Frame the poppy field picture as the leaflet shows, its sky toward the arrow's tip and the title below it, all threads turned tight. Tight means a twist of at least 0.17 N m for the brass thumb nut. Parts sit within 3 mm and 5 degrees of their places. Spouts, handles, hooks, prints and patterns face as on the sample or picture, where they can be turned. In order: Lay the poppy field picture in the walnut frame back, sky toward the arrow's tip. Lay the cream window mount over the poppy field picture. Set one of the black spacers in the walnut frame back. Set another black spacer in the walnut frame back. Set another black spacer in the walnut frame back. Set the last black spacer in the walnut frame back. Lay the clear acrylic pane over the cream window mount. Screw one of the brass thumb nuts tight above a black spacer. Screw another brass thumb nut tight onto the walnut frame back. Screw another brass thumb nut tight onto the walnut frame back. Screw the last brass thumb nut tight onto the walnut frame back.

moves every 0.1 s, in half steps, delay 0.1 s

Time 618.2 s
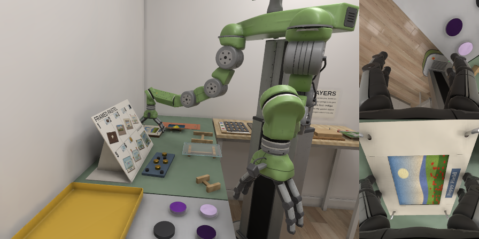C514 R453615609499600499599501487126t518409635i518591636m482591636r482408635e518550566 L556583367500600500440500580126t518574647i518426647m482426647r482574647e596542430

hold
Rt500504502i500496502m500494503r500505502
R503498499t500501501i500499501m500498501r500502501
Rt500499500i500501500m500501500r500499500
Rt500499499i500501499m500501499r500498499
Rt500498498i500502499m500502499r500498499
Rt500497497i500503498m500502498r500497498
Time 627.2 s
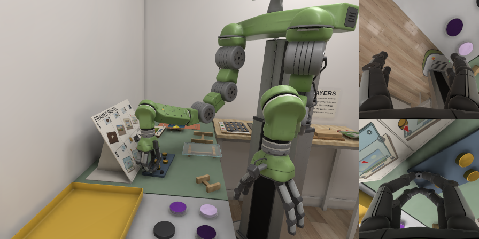C514 R472611463506600495563500578011t518486646i518513646m482506644r482493644e530558512 L556584367500600500440500580126t518574647i518426647m482426647r482574647e596542430

Rm500496498
hold
R502496501
R502482501
R502464501
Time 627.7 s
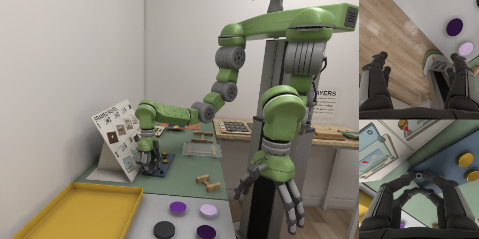C514 R472611463506600495563500578011t518487646i518513646m482506644r482493644e530558512 L556584367500600500440500580126t518574647i518426647m482426647r482574647e596542430

R502448504
R506442509500502500500
R514444519500504500500
R527452532501506498500
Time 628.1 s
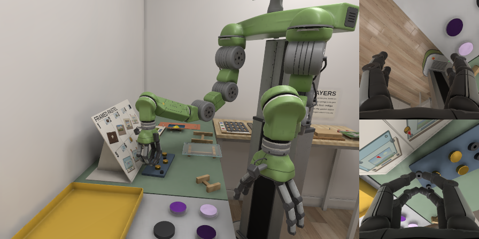C514 R472602463505600495563500577011t518487646i518513646m482506644r482493644e530555512 L556584367500600500440500580126t518574647i518426647m482426647r482574647e596542430

R545468555501512498500
R557484577500516500500
R550496596500518500500
R528498608501520498500
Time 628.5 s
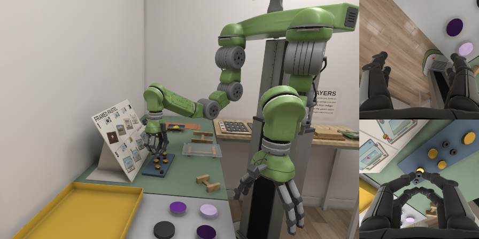C514 R480595474505600494569501572011t518487646i518513646m482506644r482493644e538555519 L556584367500600500440500580126t518574647i518426647m482426647r482574647e596542430

R503502614502520497500
R484502613503520499500
R471502612503520499500
R465502610503520499500
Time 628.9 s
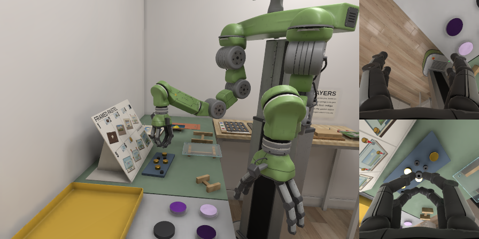C514 R482594496504600494579501562011t518487646i518513646m482506644r482493644e546556529 L556584367500600500440500580126t518574647i518426647m482426647r482574647e596542429

R466502611503518499500
R472500613502518501500
R481500614502518501500
R488500614500520500500 L502498501
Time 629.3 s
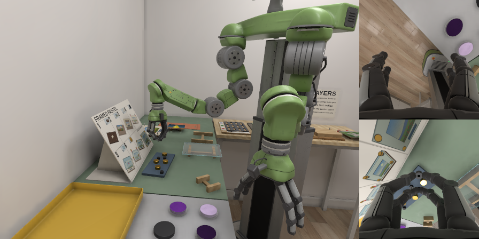C514 R475594518503600494586500551011t518487646i518513646m482506644r482493644e545554533 L556584367500600500440500580126t518574647i518426647m482426647r482574647e596542429

R496500617500520500500
R499500616502518501500
R493502614503518499500
R482502610503520499500
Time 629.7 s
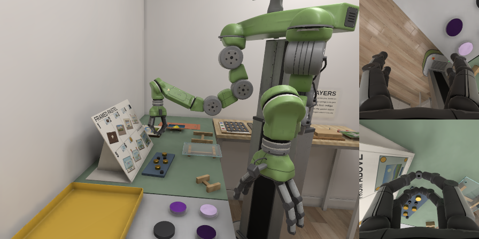C514 R473595542503600492592501538011t518487646i518513646m482506644r482493644e545554538 L556583367500600500440500580126t518574647i518426647m482426647r482574647e596542429

R462504604503522499500
R443504596502522501500
R428506587502522501500e425472542 Le500502500
R417506577502520501500
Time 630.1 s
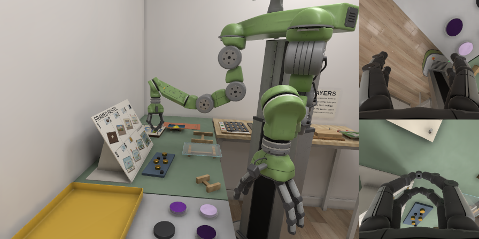C514 R467595561502600493597500526011t518487646i518513646m482506644r482493644e535552545 L556583367500600500440500580126t518574647i518426647m482426647r482574647e596542429

R409506567502520501500
R406506561501520503500
R413506551501518503500
R422504540502514504500
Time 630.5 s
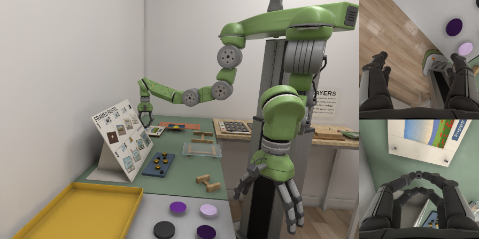C514 R447597578502600492599499510011t518487646i518513646m482506644r482493644e517545554 L556583367500600500440500580126t518574647i518426647m482426647r482574647e596542429

R445502526502510504500
R464498515502506504500
R482498505501504503500
R492498502
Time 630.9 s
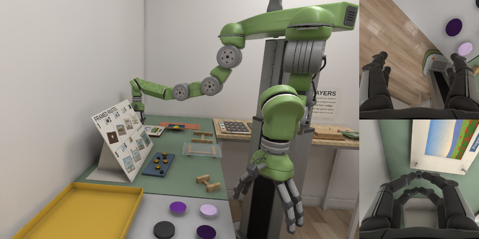C514 R435599584501600492600499502011t518487646i518513646m482506644r482493644e506539560 L556583367500600500440500580126t518574647i518426647m482426647r482574647e596542429

hold
hold
hold
hold
hold
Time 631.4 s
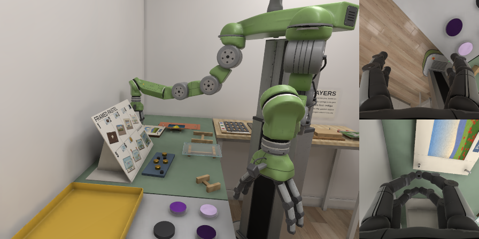C514 R433599584500600492600500501011t518487646i518513646m482506644r482493644e505539560 L556583367500600500440500580126t518574647i518426647m482426647r482574647e596542429

hold
R503496495
hold
hold
hold
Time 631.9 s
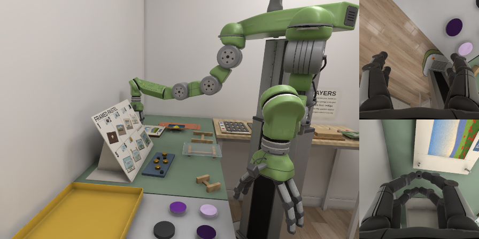C514 R433598584500600492600500501011t518487646i518513646m482506644r482493644e505539560 L556583367500600500440500580126t518574647i518426647m482426647r482574647e596542429

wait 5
R504510505i500492497
R502522511
R502528511
R501526510
R501524506
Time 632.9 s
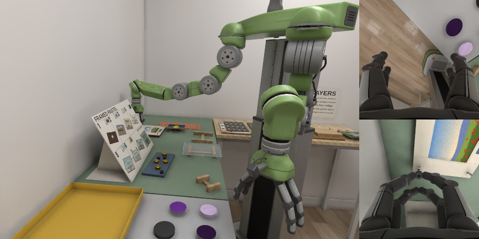C514 R433602586500600492600500502011t518487646i518513646m482506644r482493644e504539561 L556583367500600500440500580126t518574647i518426647m482426647r482574647e596542429

R503522502
R503518499
R503516499
R503512499
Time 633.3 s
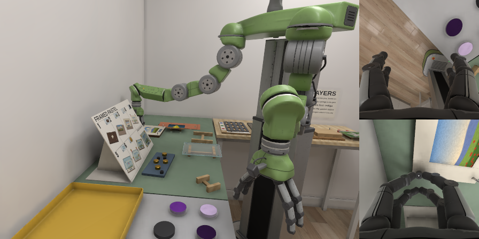C514 R433607586500600492600500501011t518487646i518513646m482506644r482493644e504540561 L556583367500600500440500580126t518574647i518426647m482426647r482574647e596542429

R504508498
hold
hold
hold
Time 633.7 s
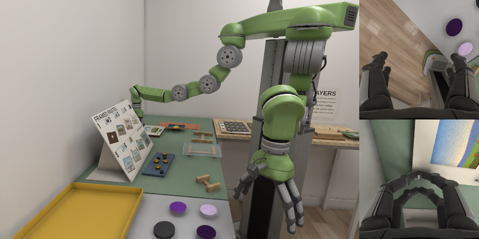C514 R433610586500600492600500501011t518487646i518513646m482506644r482493644e504541561 L556583367500600500440500580126t518574647i518426647m482426647r482574647e596542429

Rt500504498i500496499m500498499r500502499
Rt500501500i500499500m500499500r500501500
Rt500499500i500501500m500501500r500499500
Rt500498500i500502500m500502500r500498500
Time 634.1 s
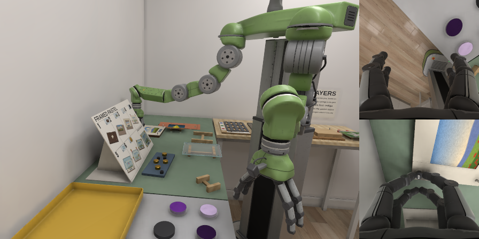C514 R433610586500600492600500501012t518487646i518514647m482506645r482493644e504541561 L556583367500600500440500580126t518574647i518426647m482426647r482574647e596542429

Rt500498500i500502500m500502500r500497500
Rt500497500i500503500m500503500r500497500
Rt500494500i500506500m500511501r500491501
Rt500495500i500506500m500511501r500491501
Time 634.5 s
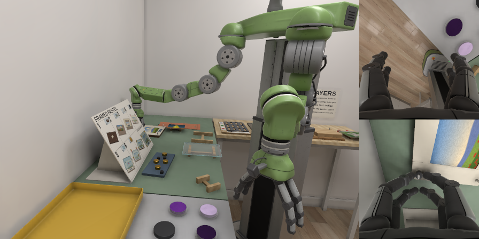C514 R433610586500600492600500501016t518484647i518516647m482508645r482490645e504541561 L556583367500600500440500580126t518574647i518426647m482426647r482574647e596542429

Rm500510501r500492501
Rm500505501r500495501
Rm500503501
Ri500501500
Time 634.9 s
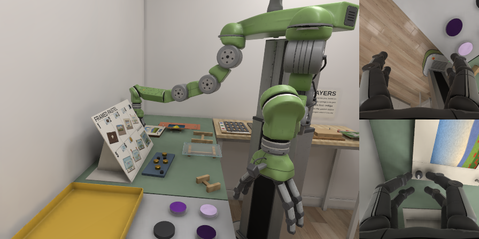C514 R433610586500600492600500501027t518479647i518522646m482520646r482480646e504541561 L556583367500600500440500580126t518574647i518426647m482426647r482574647e596542429

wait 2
R503476499
R503452499
R500428500i500499500
R503414499
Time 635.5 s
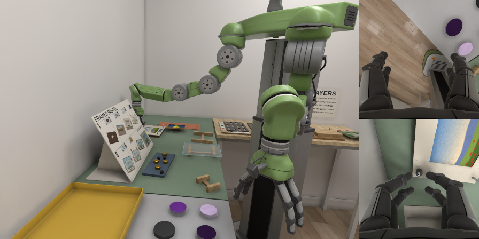C514 R433605586500600492600500501027t518479647i518522647m482521647r482480646e505540561 L556583367500600500440500580126t518574647i518426647m482426647r482574647e596542429

R503402499
R503400499
R504404498
R509406494
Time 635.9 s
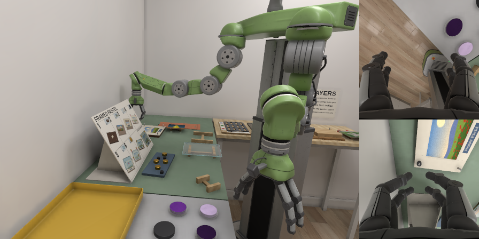C514 R433587586499600492600501501027t518479647i518521646m482521647r482480646e504534561 L556583367500600500440500580126t518574647i518426647m482426647r482574647e596542429

R529418481501494498500
R553434465501488498500
R575462446500484500500
R588484430498482499500
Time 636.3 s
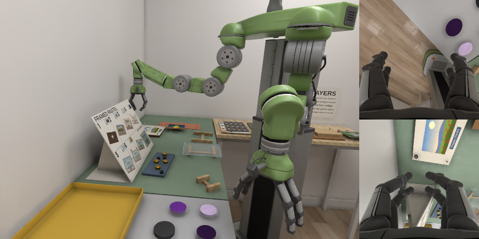C514 R438570583500600493600501505027t518479647i518521646m482521647r482480646e508527559 L556583367500600500440500580126t518574647i518426647m482426647r482574647e596542429

R578498412499480497500
R559500400499478497500
R538502389499476497500
R524502385499478497500
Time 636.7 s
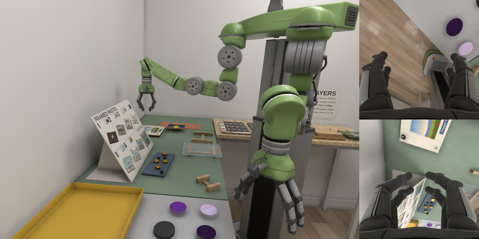C514 R454568566500600494598501519027t518479647i518521646m482521647r482480646e523530548 L556583367500600500440500580126t518574647i518426647m482426647r482574647e596542429

R511502383499478497500
R505500382499480497500
R502500382498480499500
R504500383498480499500
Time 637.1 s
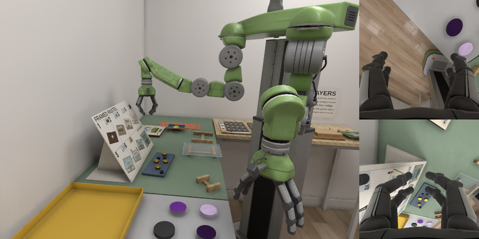C514 R456568542502600494594500534027t518479647i518521646m482521647r482480646e528530539 L556584367500600500440500580126t518574647i518426647m482426647r482574647e596542429

R510500385498480499500
R515500384498480499500
R523500386497480501500
R529498388497480501500
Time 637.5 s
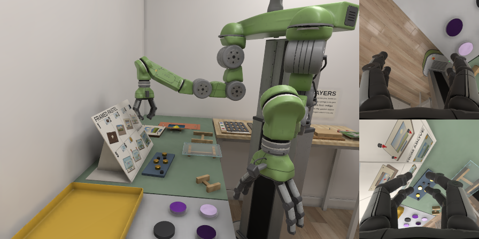C514 R458568518504600495588499547027t518479647i518521646m482521647r482480646e528531531 L556583367500600500440500580126t518574647i518426647m482426647r482574647e596542429

R537498391498480499500
R542498391498480499500
R547498394497480501500
R552498398497480501500
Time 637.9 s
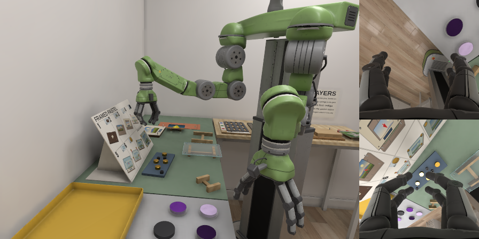C514 R465568495504600495581499559027t518479647i518521646m482521647r482480646e531531524 L556583367500600500440500580126t518574647i518426647m482426647r482574647e596542429

R555498400498480499500
R555500400498480499500
R558500402498482499500
R561502409498482499500
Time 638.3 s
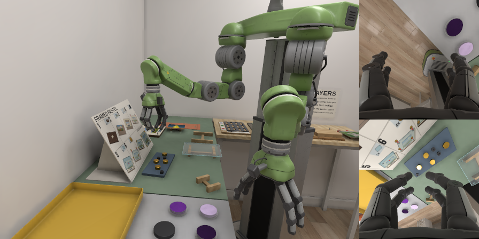C514 R476568474505600495571500570027t518479647i518521646m482521647r482480646e533532517 L556584367500600500440500580126t518574647i518426647m482426647r482574647e596542429

R553520436498486499500
R541544467498490499500e517532492
R524562489e517534506
R510568499e515530510
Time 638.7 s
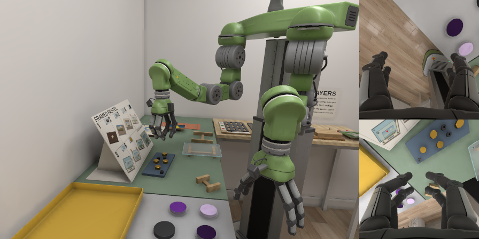C514 R487573459506600496564499577027t518479647i518521646m482521647r482480646e537536512 L556584366500600500440500580126t518574647i518426647m482426647r482574647e596542429

R501570503
R500570504
R501568503499500502500
R502566501
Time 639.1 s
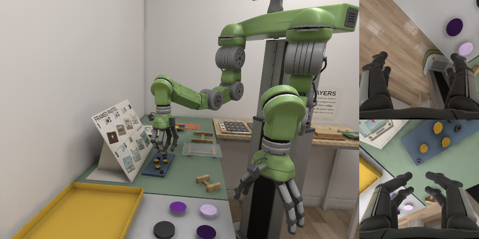C514 R488587459507600496563499577027t518479647i518521646m482521647r482480646e538543513 L556583367500600500440500580126t518574647i518426647m482426647r482574647e596543429

R502552501
R501534503
R501518503
R501510503
